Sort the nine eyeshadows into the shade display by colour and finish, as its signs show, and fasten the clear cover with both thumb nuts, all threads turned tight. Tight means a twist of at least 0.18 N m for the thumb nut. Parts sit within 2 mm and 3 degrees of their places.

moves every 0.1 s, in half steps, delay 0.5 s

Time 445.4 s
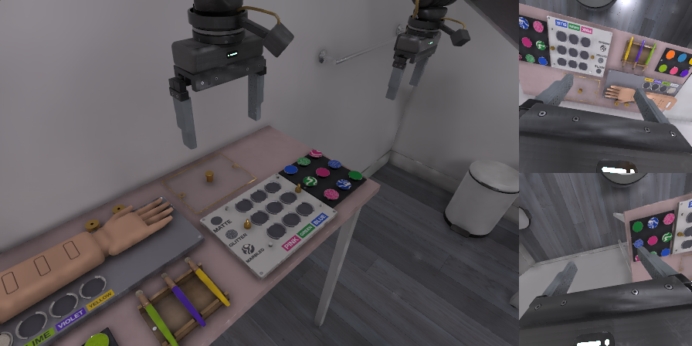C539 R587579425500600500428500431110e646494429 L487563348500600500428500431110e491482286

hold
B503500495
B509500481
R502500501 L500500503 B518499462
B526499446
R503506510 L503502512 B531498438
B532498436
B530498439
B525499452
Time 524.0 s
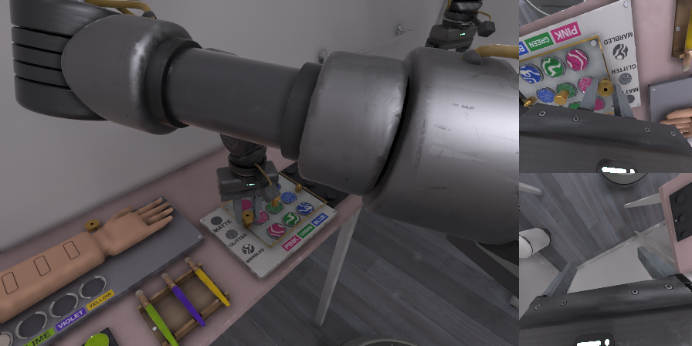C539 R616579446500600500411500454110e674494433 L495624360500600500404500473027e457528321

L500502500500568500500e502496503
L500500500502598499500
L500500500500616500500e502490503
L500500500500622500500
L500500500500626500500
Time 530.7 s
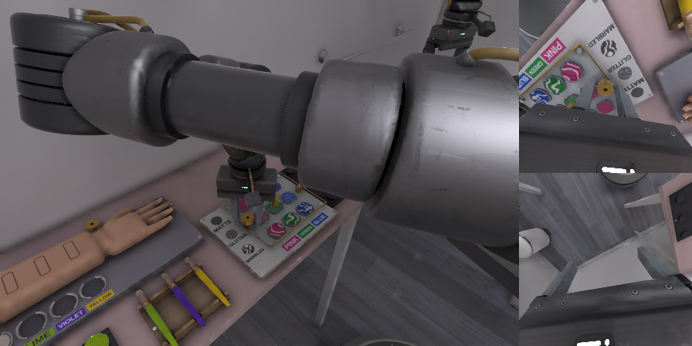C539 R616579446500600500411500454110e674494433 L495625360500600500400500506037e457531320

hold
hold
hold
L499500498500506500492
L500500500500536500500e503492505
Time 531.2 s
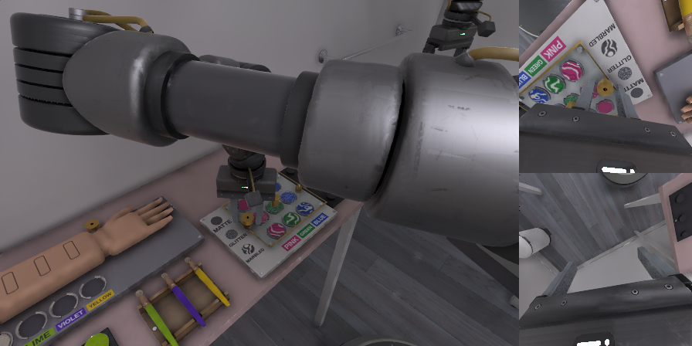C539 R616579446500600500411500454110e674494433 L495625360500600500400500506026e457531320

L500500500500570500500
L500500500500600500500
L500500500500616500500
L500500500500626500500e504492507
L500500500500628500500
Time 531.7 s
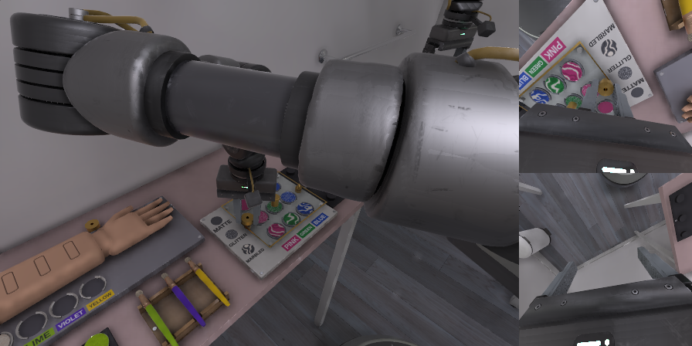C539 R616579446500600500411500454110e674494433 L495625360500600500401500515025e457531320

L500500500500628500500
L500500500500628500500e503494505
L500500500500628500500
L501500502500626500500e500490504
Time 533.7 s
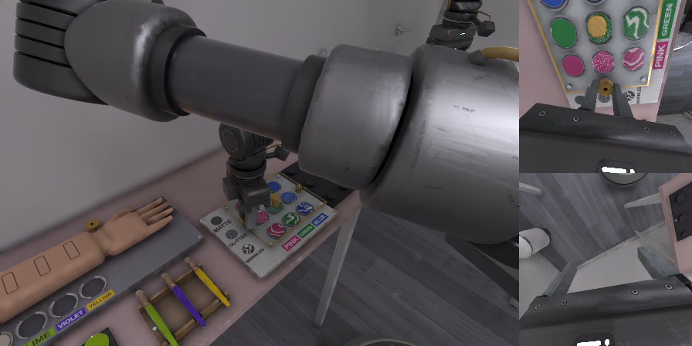C539 R616579446500600500411500454110e674494433 L495626360500600500521500402025e459524323

hold
hold
L501500497499500498512
hold
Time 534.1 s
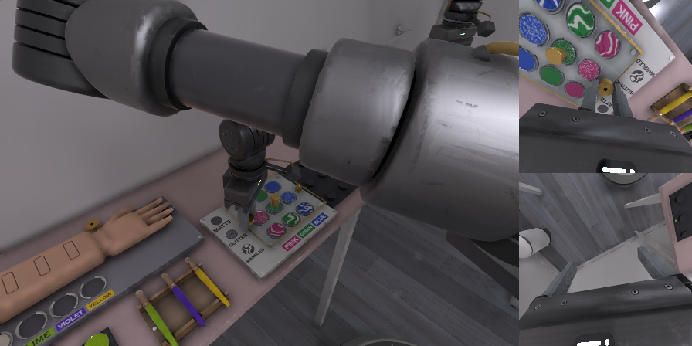C539 R616579446500600500411500454110e674494433 L495626360500600500458500409025e459523324

hold
hold
L500500500500494500500
L500500500500464500500
L500500500500430500500
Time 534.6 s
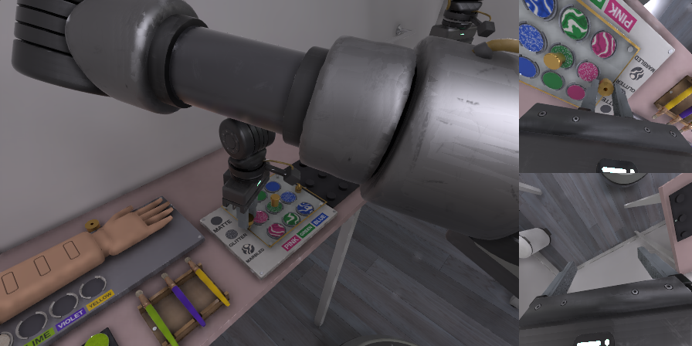C539 R616579446500600500411500454110e674494433 L495626360500600500456500410037e459523323

L500500500500400500500e499500498
L500500500500384500500
L500500500500376500500
L502500499498372501500
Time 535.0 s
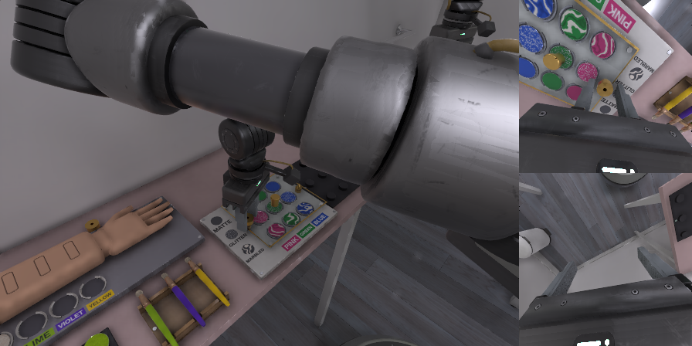C539 R616579446500600500411500454110e674494433 L495626360500600500459500409037e459523323

L503500501498374501500
L501498502500374500500e500502500
L501500502501374502500
L500500500500372500500
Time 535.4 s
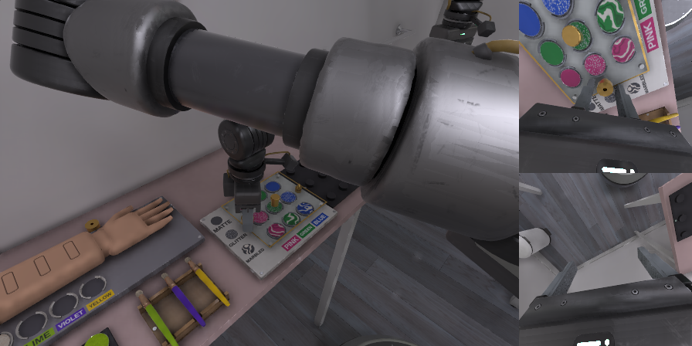C539 R616579446500600500411500454110e674494433 L495626360501600500529500404037e458524322

L500500500500374500500
L498500501500372500500e498502497
L500500500500374500500
L500500500500372500500
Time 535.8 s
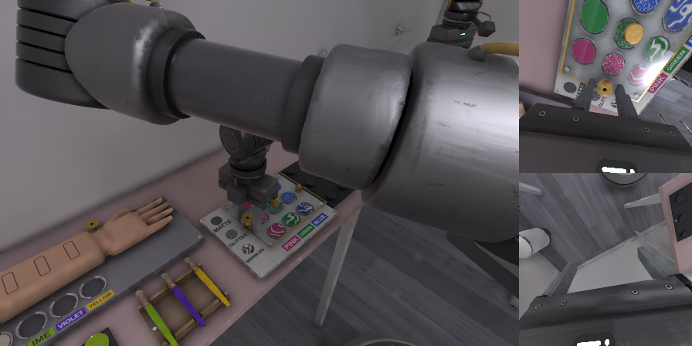C539 R616579446500600500411500454110e674494433 L495626360500600500592500462037e458526322

L500498500500374500500
Re500500500 L500500500500374500500e500504500
L500500500500372500500
L500500500498372501500
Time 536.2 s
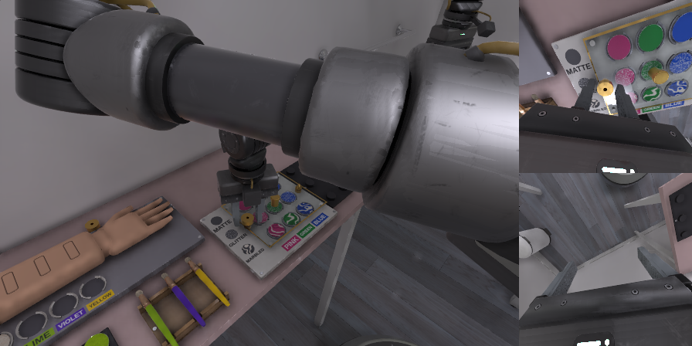C539 R616579446500600500411500454110e674494433 L495626360500600500588500548037e458527322

L499500498499372498500
Re500500500 L500500500500374500500e499504498
L499500498500372500500
L500500500500374500500
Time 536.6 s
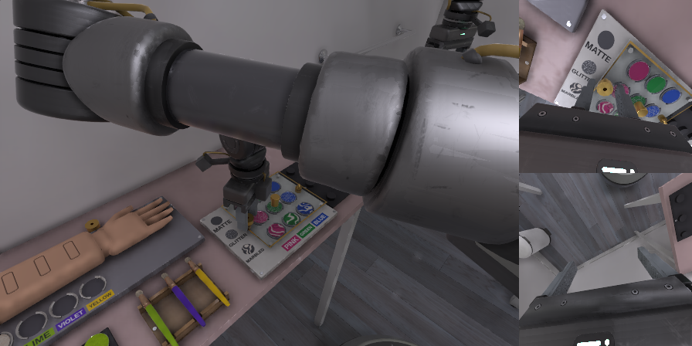C539 R616579446500600500411500454110e674494433 L495626360500600500519500598037e458529321

Re500500500 L499500498500372500500e498504497
L500500500500376500500
L502498499500388500500
L502500499499406498500
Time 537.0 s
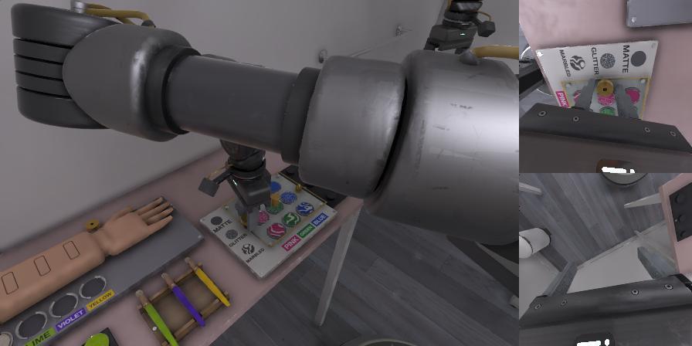C539 R616579446500600500411500454110e674494433 L495626360500600500436500577037e457530321

L500500500500444500500
L500500500500478500500
hold
hold
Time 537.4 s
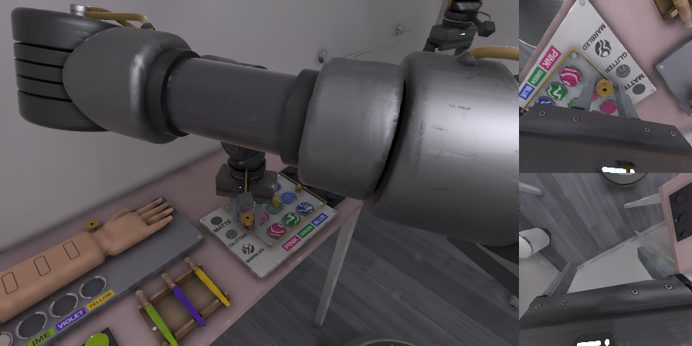C539 R616579446500600500411500454110e674494433 L495626360500600500400500500037e457531320

L500500500500500500482
hold
hold
hold
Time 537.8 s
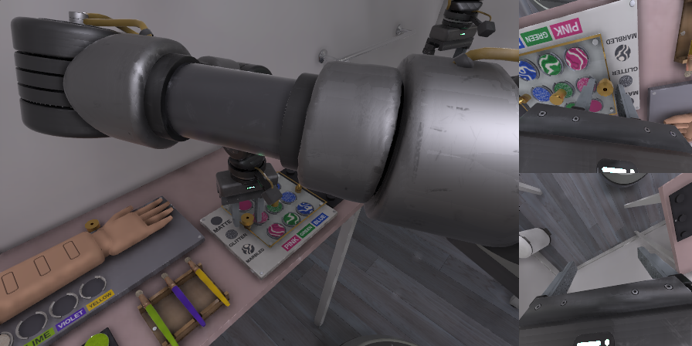C539 R616579446500600500411500454110e674494433 L495626360500600500406500467037e457532320

L499500498500520500500
L499500498500552500492e501494502
L500500500500586500500
L500500500500610500500e500488504
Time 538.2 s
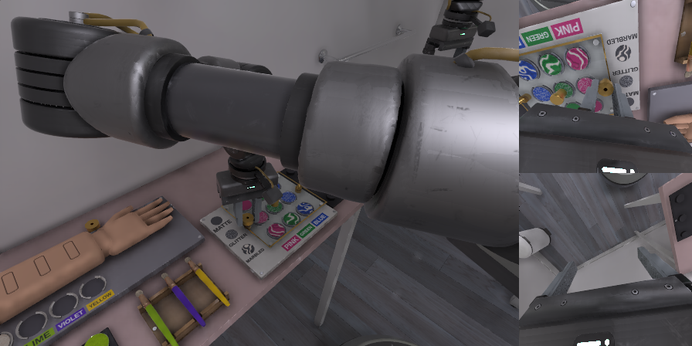C539 R616579446500600500411500454110e674494433 L495626360500600500406500467025e457532320

L500500500500622500500
L500500500500626500500
L500500500500628500500
L500500500500626500500e503494505
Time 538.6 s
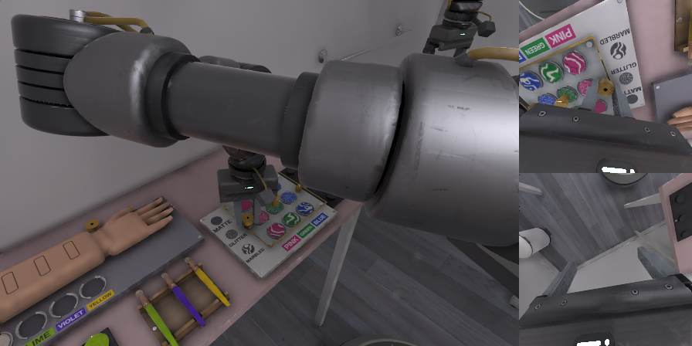C539 R616579446500600500411500454110e674494433 L495626360500600500400500498025e457531320

L500500500500626500500
L500500500500628500500e503492505
L500500500500626500500
L500500500500626500500e503492505
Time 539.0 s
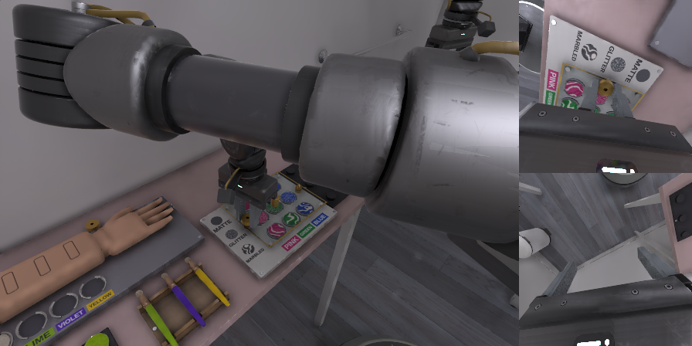C539 R616579446500600500411500454110e674494433 L495626360500600500434500575025e457530321

L500500500500628500500
L502500499500628500500e503492505
L502500499500628500500
L502500499500628500500e503492505
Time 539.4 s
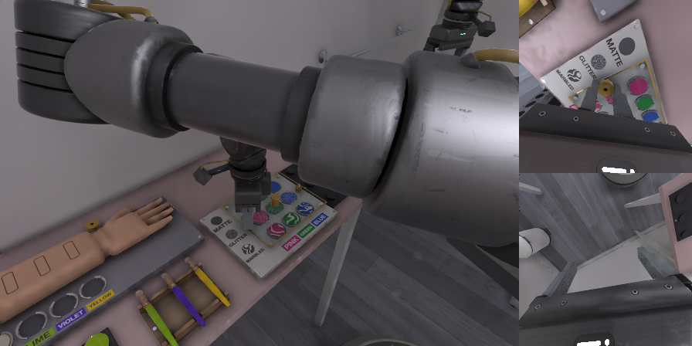C539 R616579446500600500411500454110e674494433 L495626360500600500516500599025e458529321

L502500499500628500500
L502500499500626500500
L502500499500626500500e503494505
L502500499500626500500
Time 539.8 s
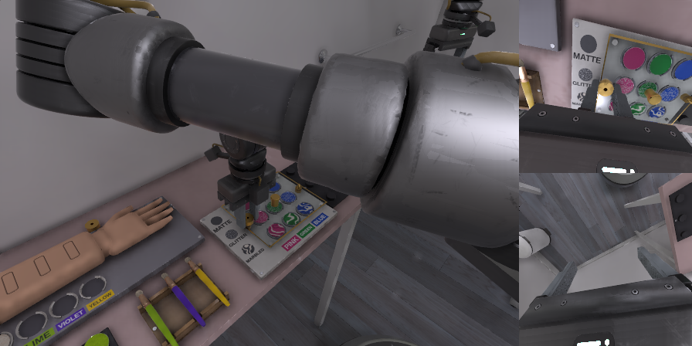C539 R616579446500600500411500454110e674494433 L495626360500600500587500550025e458527322

L502500499500626500500
L502500499500628500500e503494505
L501500497500626500500
L501500497500626500500e502490503
